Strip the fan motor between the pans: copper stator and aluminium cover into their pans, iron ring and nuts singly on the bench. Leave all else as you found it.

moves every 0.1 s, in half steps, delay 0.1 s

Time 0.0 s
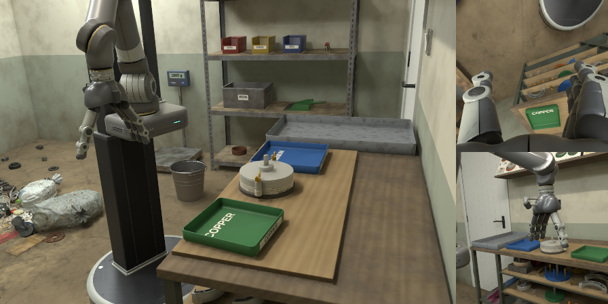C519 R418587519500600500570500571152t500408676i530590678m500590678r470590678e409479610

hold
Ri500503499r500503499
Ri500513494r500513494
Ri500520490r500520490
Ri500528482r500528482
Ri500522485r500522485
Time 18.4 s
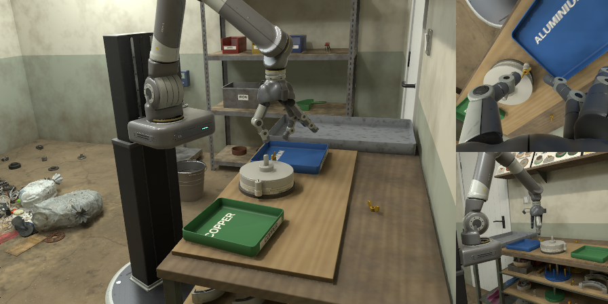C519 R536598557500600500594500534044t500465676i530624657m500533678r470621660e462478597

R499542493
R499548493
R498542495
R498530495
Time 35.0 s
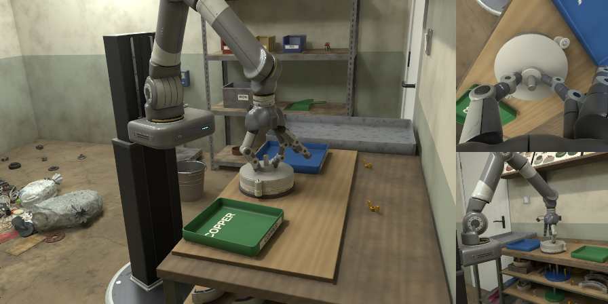C519 R526611531502600501594498534036t500469675i530617663m500528677r470619662e465483583

R500488500t500529489i500492505m500458481r500492506
R500474500i500492505m500459481r500492505
R500462500t500528489i500492505r500492505
R500452500t500528490i500492505r500493504
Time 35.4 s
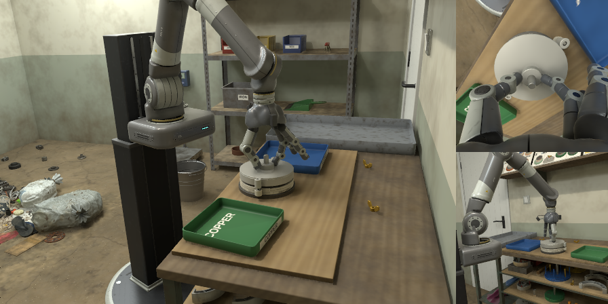C519 R526608531502600501594498534036t500469675i530608670m500528677r470609669e464481585

R500442500t500527490i500492505m500460482r500493504
R500434500i500494503r500493504
R500436500
R500444500
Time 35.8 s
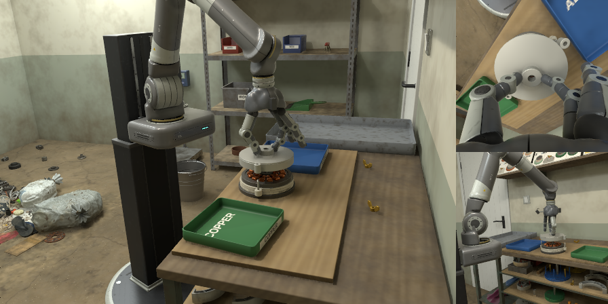C519 R525595531503600500594498534036t500469675i530599675m500528677r470600674e460479591

R500468500i500498501r500498501
R500488500
hold
hold
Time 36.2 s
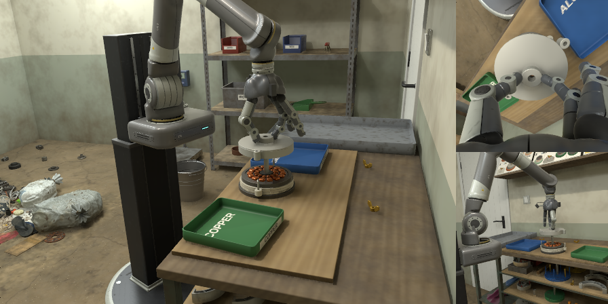C519 R525589531502600501594498534036t500469675i530597676m500528677r470598675e459478592

R512500523499500502500
R524500548
R535500573
R540502586
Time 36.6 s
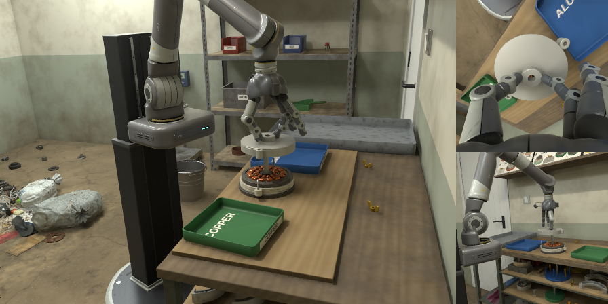C519 R530590541502600500594498534036t500469675i530596676m500528677r470598675e459477596

R543502590
R543500590
R543500590
R543502590
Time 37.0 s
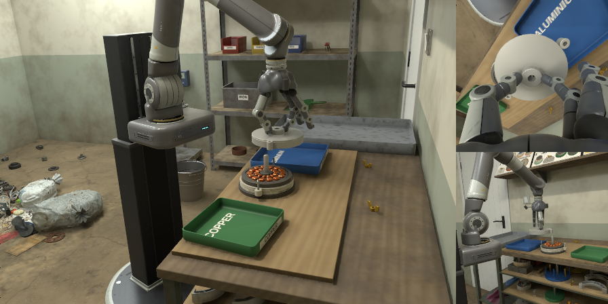C519 R540590561501600500594499534036t500469675i530596676m500528677r470598675e460477601

R543504590
R542508587
R539528579
R531554562
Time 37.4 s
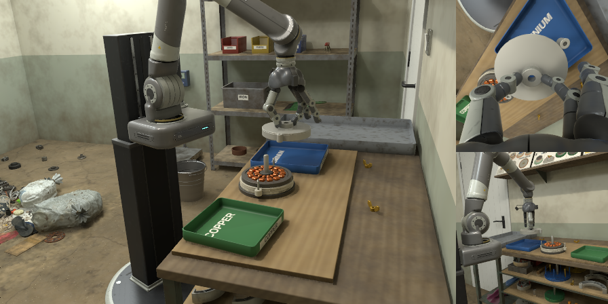C519 R549594580501600500594499534036t500469675i530596676m500528677r470598675e465477602

R518576537
R507586514
R499576502
R498556499
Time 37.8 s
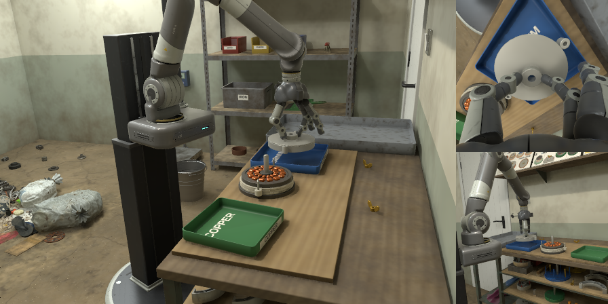C519 R552610586501600500594499534036t500469675i530596676m500528677r470598675e475481597

R496536498501500498500
R498524499
R499510497
hold
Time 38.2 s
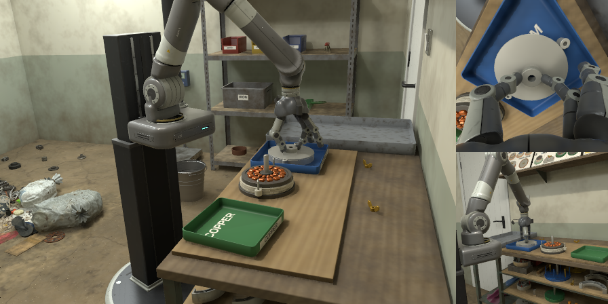C519 R552618585502600501594498534036t500469675i530596676m500528677r470598675e478483595

R498498499
hold
R500500500t500520493i500499500m500470488r500499500
Rt500507498i500499500m500489497
Rt500499500i500501500m500501500r500501500
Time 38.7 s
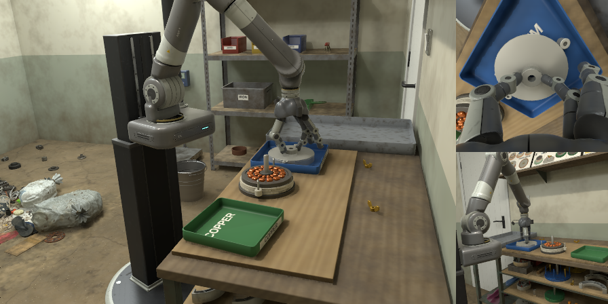C519 R552618585502600501594498534039t500467675i530597676m500530678r470598675e478483595

Rt500498500i500501500m500502500r500501500
Rt500497500m500503500
Rt500496500m500503500
Rt500494500i500513492m500506500r500513492
Rt500496500i500516491m500505500r500519488
Ri500516490r500519487
Ri500515489r500513490
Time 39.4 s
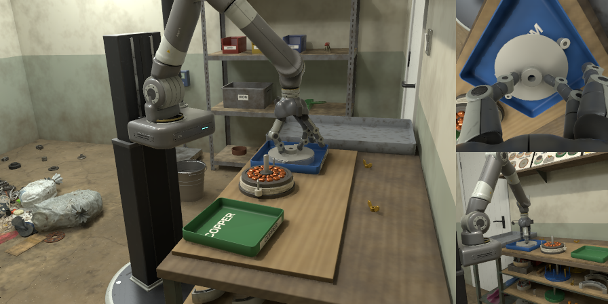C519 R552618585502600501594498534051t500462675i530610669m500536678r470612667e478483595

R500496500i500507494r500509492
R500476500i500508494r500507494
R498450499t500503500i500511491m500497500
R497426497t500511500m500489500
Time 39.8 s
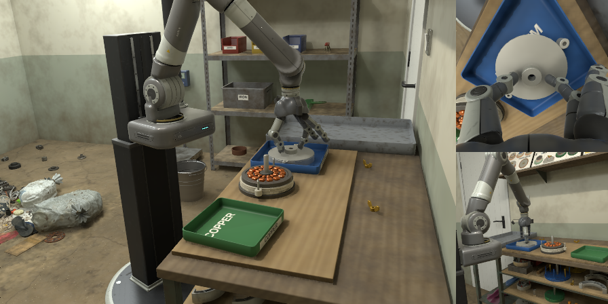C519 R552614585502600501594498534052t500462675i530616665m500537678r470623658e474481597

R494418489t500507499i500506495m500489498r500499501
R481436459t500501500i500503497m500499500r500501500
R466462430t500504501m500497501
R459484416t500508498i500499500m500489497r500498502
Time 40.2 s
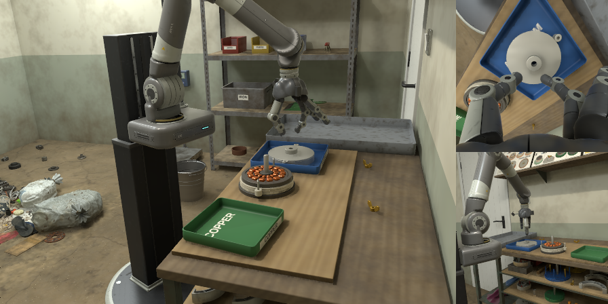C519 R549599579502600500594498534038t500468675i530624658m500529677r470625657e465478600

R458496413t500520494i500494505m500470489r500495504
R457502410500500500500t500501500i500501499m500499500r500501499
R457502410t500508498i500498502m500491498r500501499
R456500412500502500500t500492503i500504497m500516506r500505496
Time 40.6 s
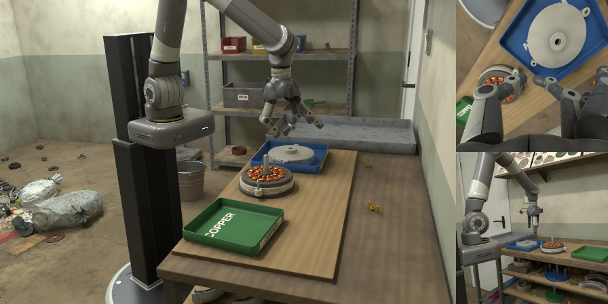C519 R539598559503600501594497534012t500478673i530622659m500513673r470619662e462478597

R457500415r500505496
R457500415500500500500m500511504
R459500416
R467500432498500499500t500499501r500502498
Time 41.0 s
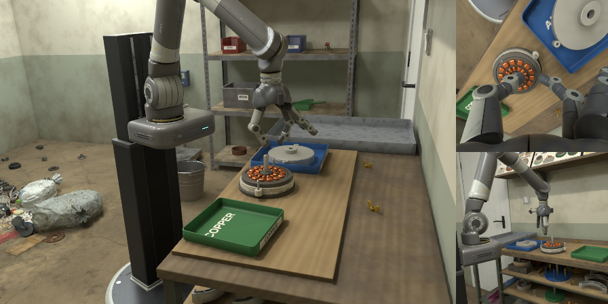C519 R530598540503600502594497534028t500473675i530625657m500525678r470623658e461479591

R477500454
R488498477
hold
R500500500
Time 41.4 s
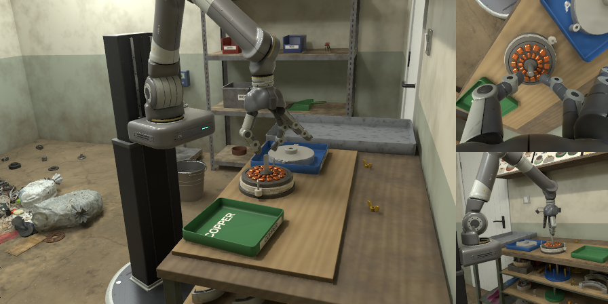C519 R525598531503600501594496534030t500472676i530625657m500526678r470623659e461479589

hold
R500504500
R500528500
R500552500
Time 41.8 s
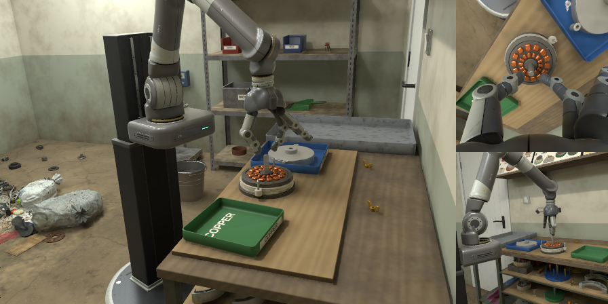C519 R525599531503600501594497534030t500472676i530625657m500526678r470623659e462480588

R501560498
R501552498
R499530502
hold
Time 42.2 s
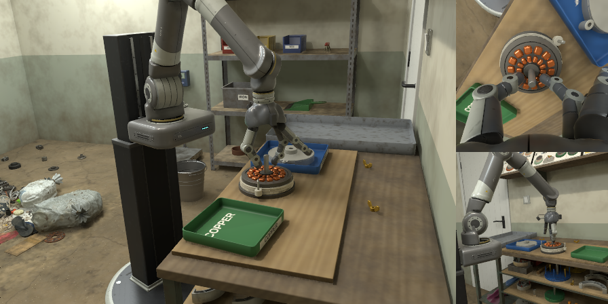C519 R525611531503600501594497534030t500472676i530625657m500526678r470623659e465483583

hold
hold
Rt500504500m500495500r500502498
Rt500505500m500494500
